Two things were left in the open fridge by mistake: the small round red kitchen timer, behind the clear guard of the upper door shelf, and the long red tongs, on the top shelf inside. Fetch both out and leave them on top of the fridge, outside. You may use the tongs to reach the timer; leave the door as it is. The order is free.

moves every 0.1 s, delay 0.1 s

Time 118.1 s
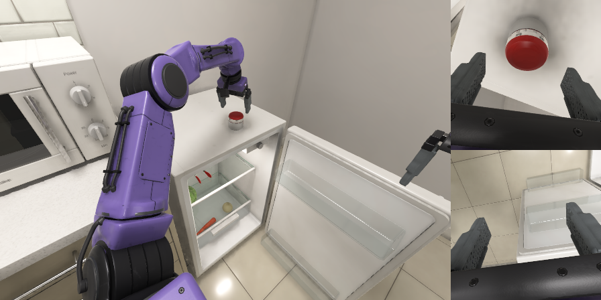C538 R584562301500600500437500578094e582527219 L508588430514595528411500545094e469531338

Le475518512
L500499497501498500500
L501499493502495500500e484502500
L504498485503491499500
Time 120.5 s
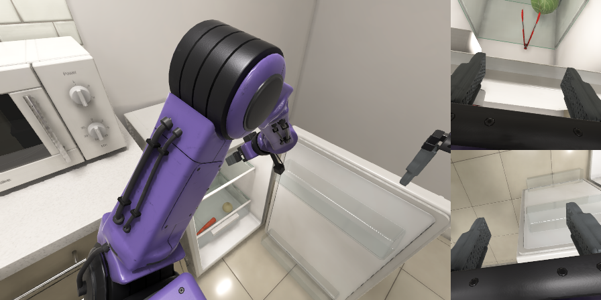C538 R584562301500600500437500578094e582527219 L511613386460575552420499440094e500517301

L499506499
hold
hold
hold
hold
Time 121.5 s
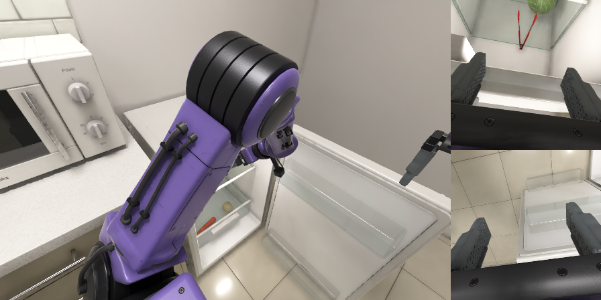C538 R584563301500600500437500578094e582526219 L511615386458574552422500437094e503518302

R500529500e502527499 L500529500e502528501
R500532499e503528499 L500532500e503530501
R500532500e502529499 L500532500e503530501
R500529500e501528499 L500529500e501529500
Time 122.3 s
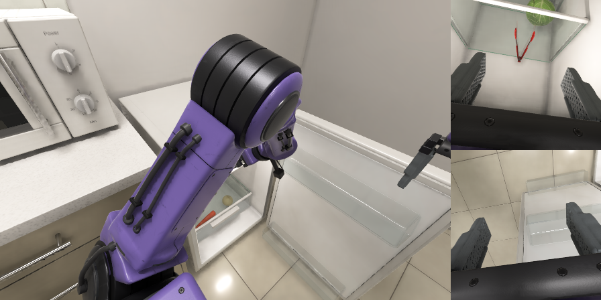C538 R584564301500600500437500578094e583526219 L511617386458574552422500437094e504519302

R500527499e500527500 L500527500e500527500
R500526499e500527500 L500526499e499527500
R500527499e500527500 L500527499e500528500
R500526500e499527500 L500526500e499527500
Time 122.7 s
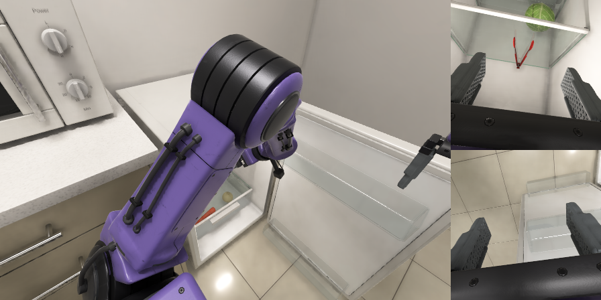C538 R584564301500600500437500578094e583526219 L511617386458574552422500437094e504519302

R500527500e500527500 L500527500e500528500
R500528500e500528500 L500528500e500528501
R500528500e501528500 L500528500e501528501
R500527500e500527500 L500527500e500527500
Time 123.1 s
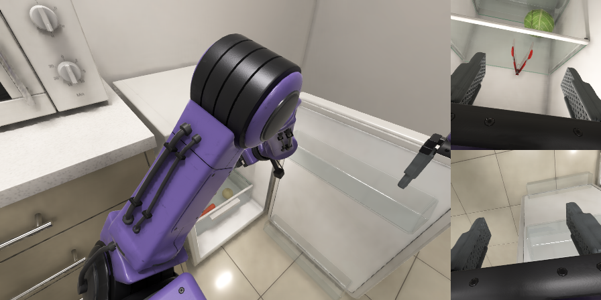C538 R584564301500600500437500578094e583526219 L511617386458574552422500437094e504519302

R500526500e500527500 L500526500e500527500
R499527500e500527500 L500527500e500527500
R500526500e500527500 L500526500e500527500
R500527500e500527500 L500527500e500527500
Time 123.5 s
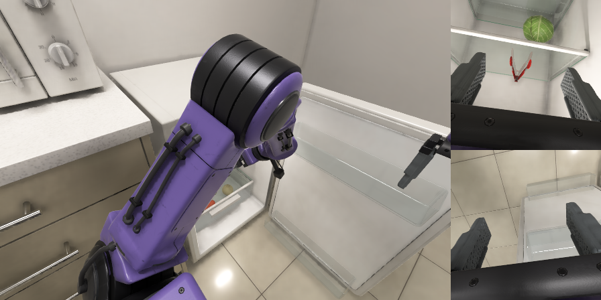C538 R584564301500600500437500578094e583526219 L511617386458574552422500437094e504519302

R500526500e499527500 L500526500e499527500
R500527500e499527500 L500526500e499527500
R500527500e500527500 L500527500e500527500
R500525500e500526500 L500525500e500526500
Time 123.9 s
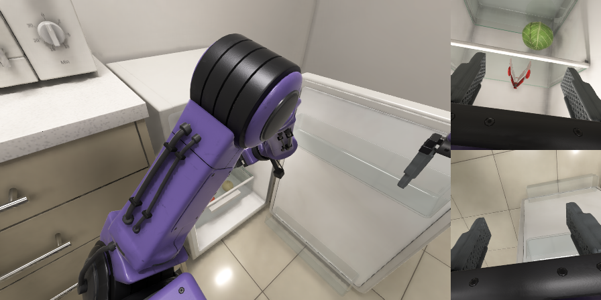C538 R584564301500600500437500578094e583526219 L511616386458574552422500437094e504519302

R500522500e498525500 L500522499e498524499
R500516500e497521501 L500516499e496520499
R500510500e497515501 L500511499e497514499
L500505500e499507500
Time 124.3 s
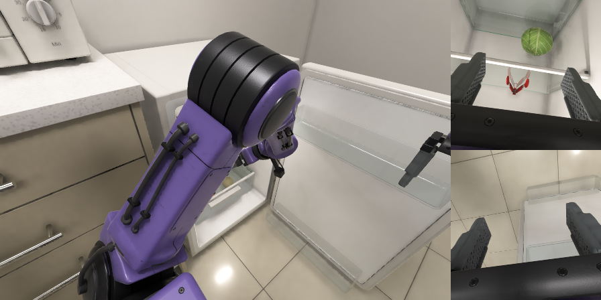C538 R584563301500600500437500578094e582526219 L511615386458574552422500437094e504519302

Le500503501
hold
hold
L497502503
L493502508
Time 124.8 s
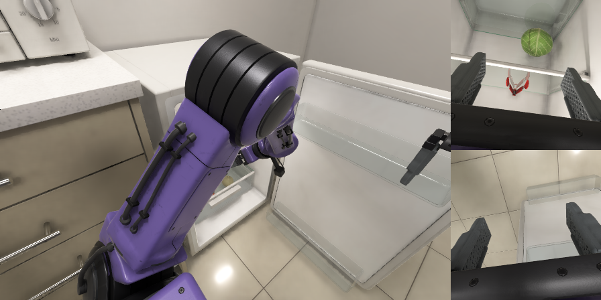C538 R584562301500600500437500578094e582527219 L511615386458574552422500437094e503519301

L486504516
L480505524
L475505529e493505522
L473505531e491505523
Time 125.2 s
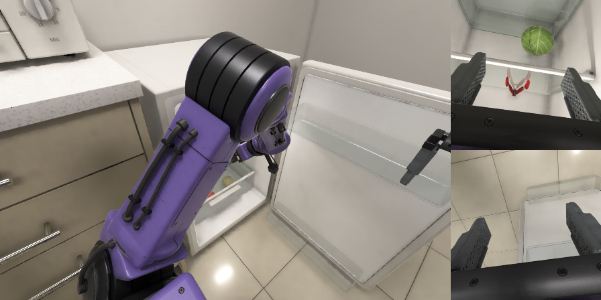C538 R584562301500600500437500578094e582527219 L506616392458574552422500437094e503520305

L472505531e490505524
L472504531e490506524
L472505532e489507525
L473505533e489509525
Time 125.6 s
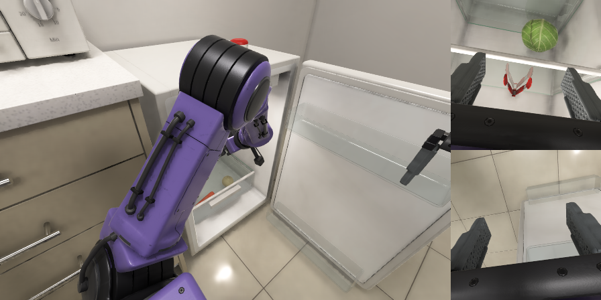C538 R584562301500600500437500578094e582527219 L497618402458574552422500437094e499521313

L475505532e489509524
L477504528e490509521
L483503521e492506515
L488502514e494504510
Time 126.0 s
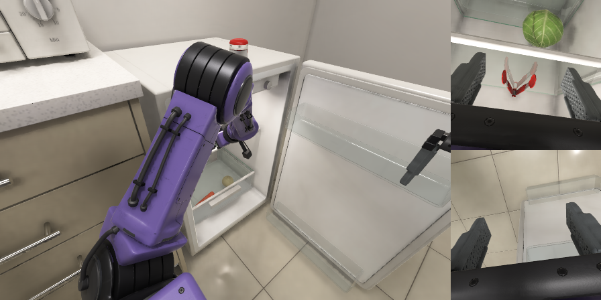C538 R584562301500600500437500578094e582527219 L488619412458574552422500437094e495524321

Le497502505
L497500503
hold
hold
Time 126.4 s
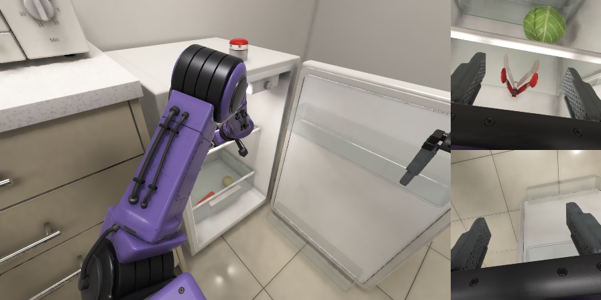C538 R584562301500600500437500578094e582527219 L486620415458574552422500437094e493525323

hold
Le493499503
Le478497509
Le463497516
Le453499520
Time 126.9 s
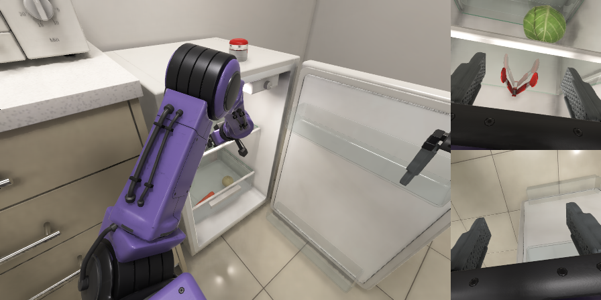C538 R584562301500600500437500578094e582527219 L486620415458574552422500437094e491525324

Le448503522
Le446509523
Le445515524
Le446521523
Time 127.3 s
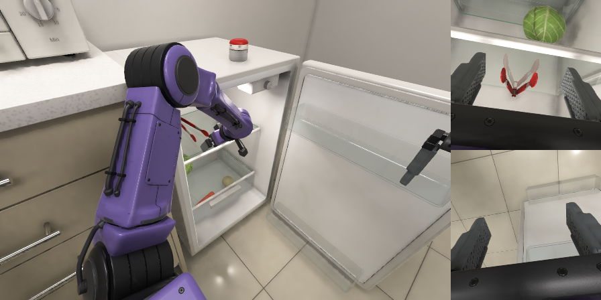C538 R584562301500600500437500578094e582527219 L486620415458574552422500437094e475525331

R498499501 L498501501500500500500
hold
hold
hold
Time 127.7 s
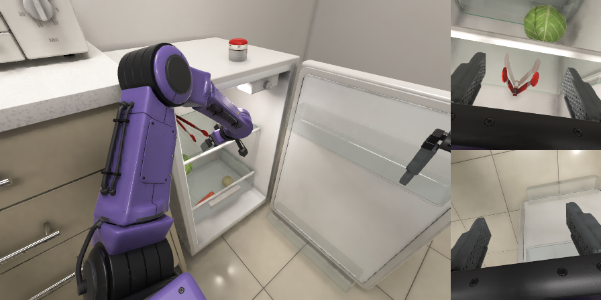C538 R584562301500600500437500578094e581527220 L486619415458574552422499438094e471526333

hold
R499500500
L498501499499500500500
L496503496497499501500e509498497
L493506493495498502500e522496492
L492507491493498502500e539495486
L495505491494498502500e552497479
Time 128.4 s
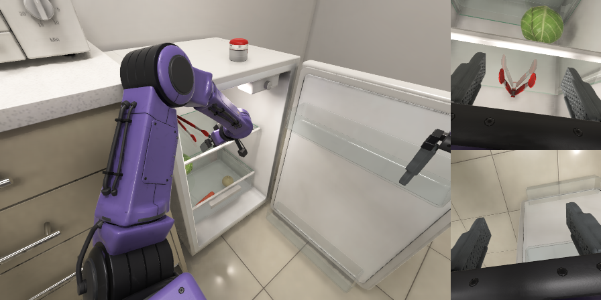C538 R584562301500600500437500578094e582527219 L485620414457575550422497437094e474526332

R501500500 L500499496497498500500e559500474
L506492502502499499500e560505471
L512486508505501497500e554508472
L515484510507503498500e543509476
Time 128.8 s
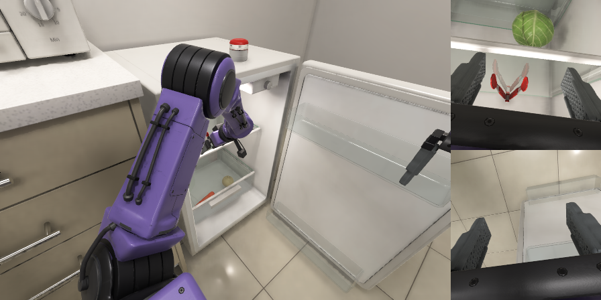C538 R584562301500600500437500578094e582527220 L484621412455577546424494435094e492525324

L513487508506503498500e528506483
L508492505e514504491
hold
hold
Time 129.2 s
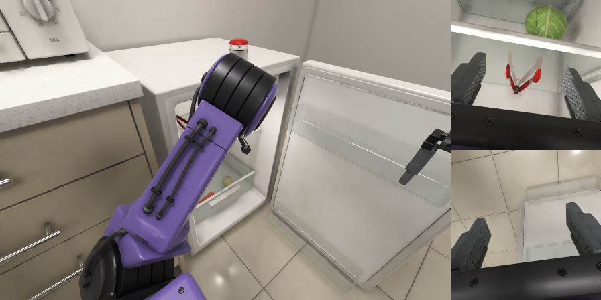C538 R584562302500600500437500578094e581527220 L488617415458574552422500437094e504528318

hold
hold
hold
L497501499499499500500e503502500
L492503499498498501500e508506500
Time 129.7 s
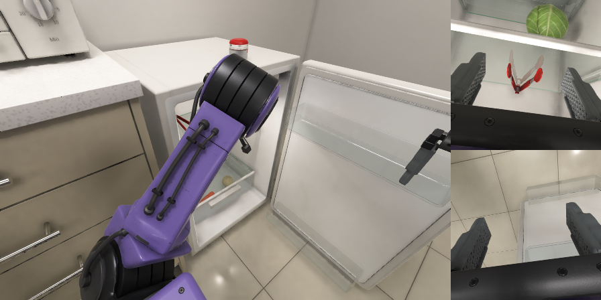C538 R584562302500600500437500578094e581527220 L489616415458574552422500437094e504528318

L487505500497497501500e514511500
L485506502497497501500e519517499
L486505504498497501500e523521498
R500500499 L489503506e525524497
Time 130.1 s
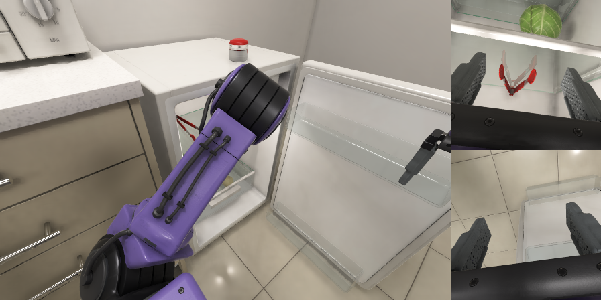C538 R584562302500600500437500578094e582527220 L485618415456575548424497435094e508531318

L493500509500500500500e525526497
L498497511502502499500e524526496
L503495512503503499500e520523495
L505495511503503499500e516519496
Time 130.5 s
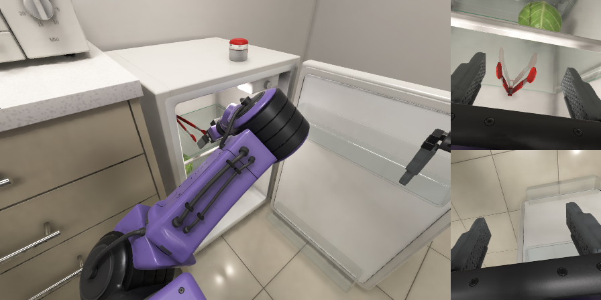C538 R584562301500600500437500578094e582527219 L482618418456575549424497435094e516539317

L505496508502503499500e511514497
L503498505e506508498
L502499502501501500500e503503499
Le501501499
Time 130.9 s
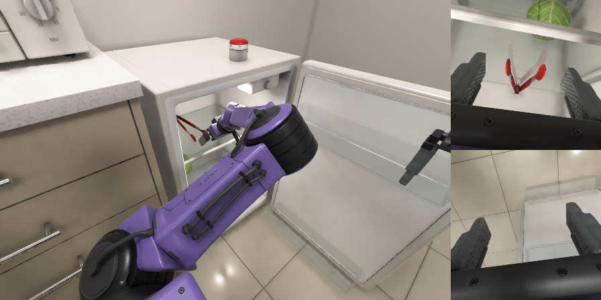C538 R584562301500600500437500578094e582527219 L484617421458575552422500437094e520544316

hold
hold
hold
L496500500500499500500
L490502500499497500500e504509502
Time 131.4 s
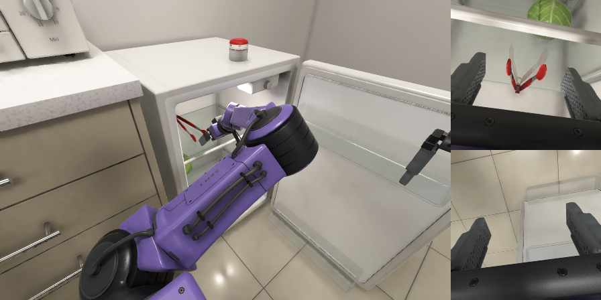C538 R584562301500600500437500578094e582527219 L484617421458574552422500437094e520545315

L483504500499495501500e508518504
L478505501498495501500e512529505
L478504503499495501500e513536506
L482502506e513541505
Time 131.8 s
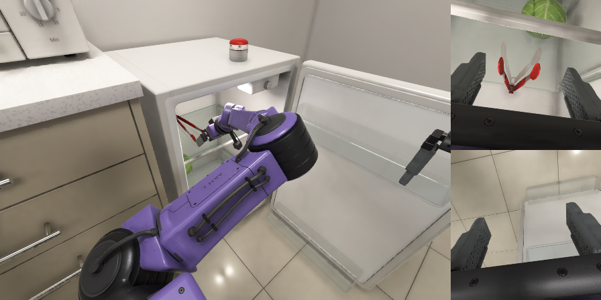C538 R584562301500600500437500578094e582527219 L480618421455575549425498434094e522549317

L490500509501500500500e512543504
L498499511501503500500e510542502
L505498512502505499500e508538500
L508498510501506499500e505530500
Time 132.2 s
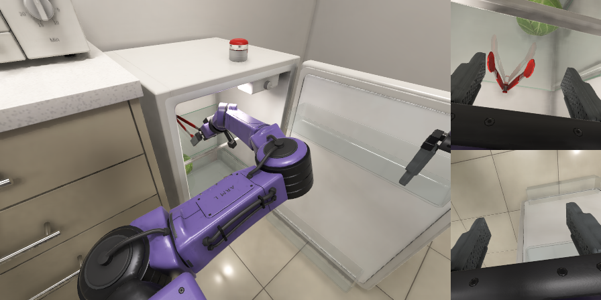C538 R584562301500600500437500578094e582527219 L475618424454575548426498433094e526563318

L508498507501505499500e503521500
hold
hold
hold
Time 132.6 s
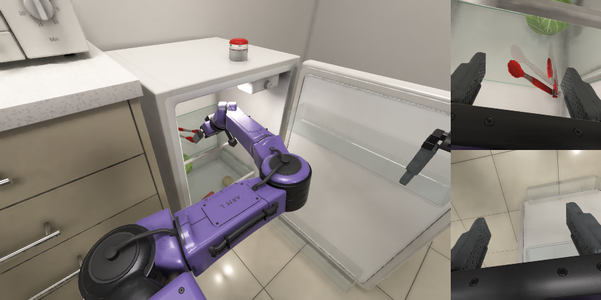C538 R584562301500600500437500578094e582527219 L477618426458574552422500437094e527571318

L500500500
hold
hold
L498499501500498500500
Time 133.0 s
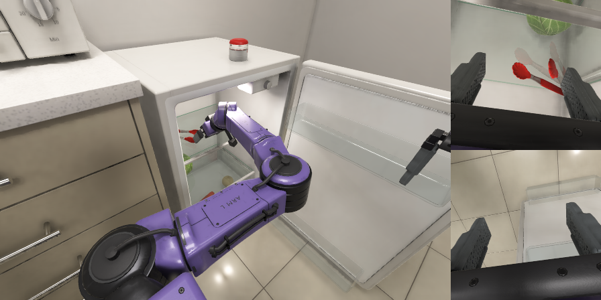C538 R584562301500600500437500578094e582527219 L477618426458574552422500437094e527571318

L495498503501496500500
L489496506501491501500
L483494508501487501500
L479493510501484501500
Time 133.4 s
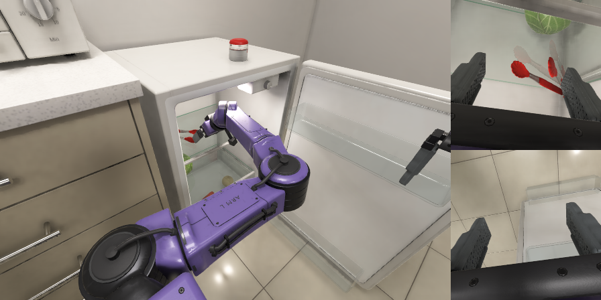C538 R584562301500600500437500578094e582527219 L476617427456574551425500434094e527572320

L476493511501482501500
L474495512501481501500
L472497512501481501500
L471499512501482501500
